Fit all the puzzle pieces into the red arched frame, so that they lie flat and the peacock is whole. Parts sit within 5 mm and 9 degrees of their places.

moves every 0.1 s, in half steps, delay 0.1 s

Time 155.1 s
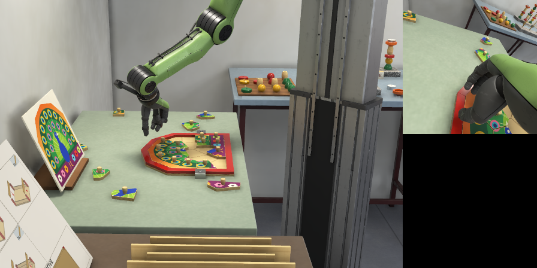C520 R462641653487599510549498587035t515521625i524572625m506571625r490540566e511560657

B500500434
B500500428
B500500425
B500500422
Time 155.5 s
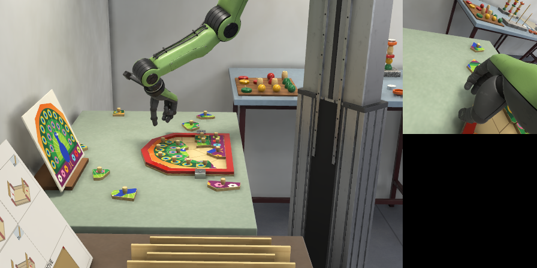C520 R469641677489599512565498576035t515521625i524572625m506571625r490540566e518560671

B500500421
B500500422
B500500425
B500500430
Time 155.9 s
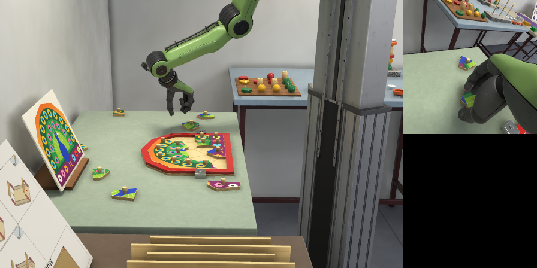C520 R483641704492599514581498559035t515521625i524572625m506572625r490540566e529560686

B500500436
B500500444
B500500454
B500500464
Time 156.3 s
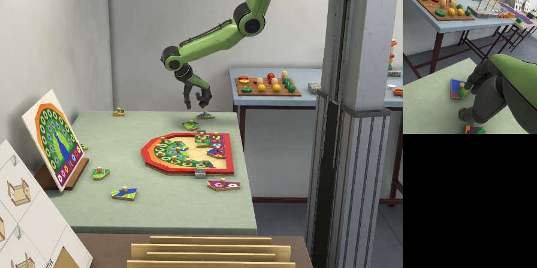C520 R498641721495599515590498543035t515521625i524572625m506572625r490540566e540560696

B500500475
R499498498 B500500487
hold
hold
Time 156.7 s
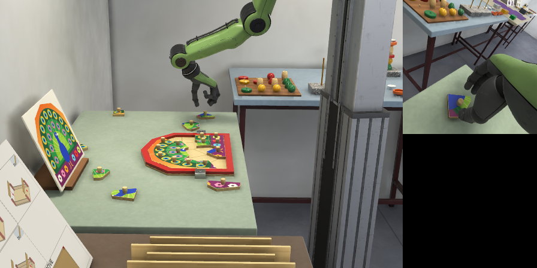C520 R504641727496599516593498537035t515521625i524572625m506572625r490540566e546560699

hold
B500500500
R503500503502502499500
R505500507
R506500508504504498500
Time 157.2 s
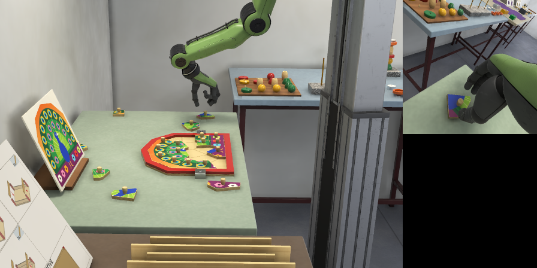C520 R504641727496599516593498536035t515521625i524572625m506572625r490540566e546560700

R505500507
R503500503502502499500
R503500501
hold
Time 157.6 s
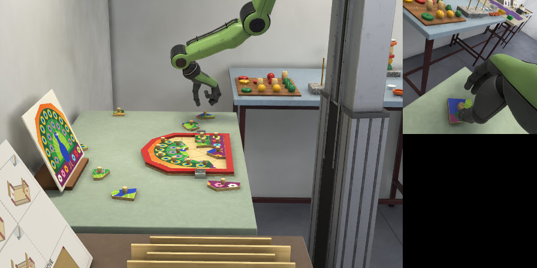C520 R505641728497598518594496534035t515521625i524572625m506572625r490540566e545560700

hold
R500512500t500506500i500496500m500496500
R500526500498502501500i500495500m500495500
R499532498496502502500t500506500m500495500
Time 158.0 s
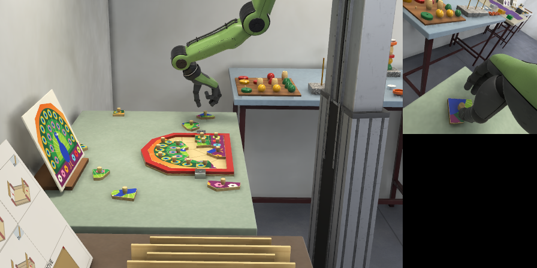C520 R505643728497598517594497534031t515524625i524570625m506570625r490540566e545560700

R499528498t500506500i500495500m500495500
R500522500498500501500t500505500i500495500m500495500
R500518500498500501500t500505500i500495500m500495500
R500510500t500505500i500495500m500495500
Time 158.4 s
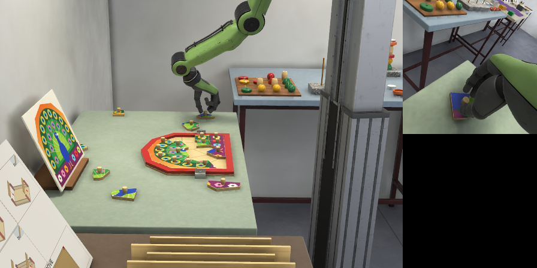C520 R505648728497599515594498533018t515531625i524564625m506563625r490540566e541560698

R500506500t500505500i500495500m500495500
Rt500506500i500495500m500495500
Rt500506500i500495500m500494500
Rt500501500i500495500m500494500
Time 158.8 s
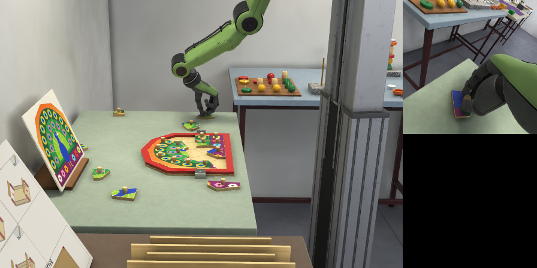C520 R505649728497599515594498533007t515536625i524558626m507558626r490540566e539559698

Rt500505498i499498499m500498499
Rt501509496i499497498m499497497r500500497
R500498500t501511496
R499488498502500499500t501510497i499496499m500496498r500500497
